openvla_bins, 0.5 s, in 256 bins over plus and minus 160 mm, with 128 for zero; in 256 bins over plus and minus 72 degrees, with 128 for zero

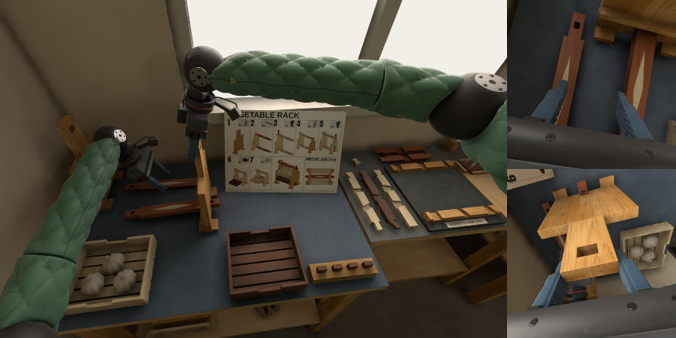R -161 -60 627, -29 69 66, 14 71 -68, 60. L -310 38 820, 48 57 67, 12 71 -70, 62. Camera 711, 2 -69 -72

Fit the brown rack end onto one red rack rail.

128 132 132 128 128 128 114 100 124 165 128 128 128 144
